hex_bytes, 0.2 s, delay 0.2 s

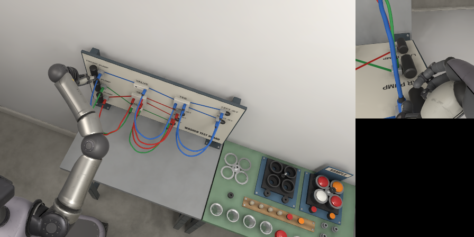R -224 1103 694, 79 43 44, -54 82 18, 14, tips 14 21 90, 15 58 92, 5 37 62, -8 34 56. Base. Camera 1443, 10 89 44, 99 -11 0

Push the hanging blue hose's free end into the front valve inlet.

98C81278C7249EB9B5D35800800800800800800800800800800800800800800800
